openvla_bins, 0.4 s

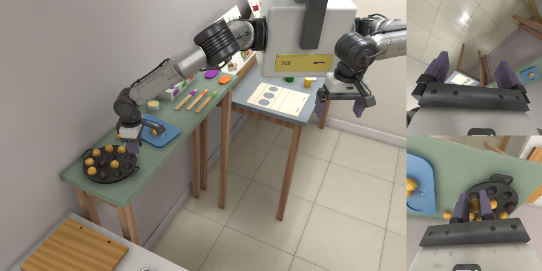R -228 35 1198, 0 77 63, -12 63 -77, 23. L 364 -68 970, 0 77 63, -100 1 -1, 94. Base. Camera 1793, 0 -77 -63

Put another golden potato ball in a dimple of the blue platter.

158 90 173 128 94 101 61 128 128 128 128 128 128 255 128 128 128
